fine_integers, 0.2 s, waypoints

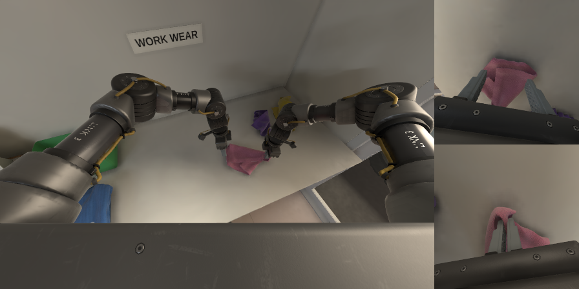R 510 -269 66, 0 0 -100, -100 0 0, 5. L 519 -36 130, -1 -17 -98, 100 0 -1, 70. Base. Head 0 56. Camera 121 0 748, 56 0 -83, 0 -100 0
50976,-26891,6612,-22216,22207,-9,495,51876,-3637,13039,21325,21346,-1919,7029,0,0,0,-11,9766

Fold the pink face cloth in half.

50982,-26705,7300,-22227,22223,16,398,51898,-3134,13014,21232,21252,-2099,7029,1,0,0,-4,9763
